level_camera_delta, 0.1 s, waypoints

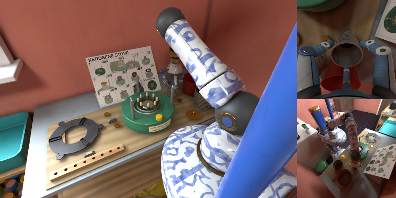R 139 497 838, 0 100 0, 0 0 100, 75, tips 0 -46 146, 39 23 147, -40 23 147. Base. Camera 1366, -2 58 81, 100 3 0

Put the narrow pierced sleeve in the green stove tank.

R500500500500499500479t500519496i477487493m523487493 B500500500
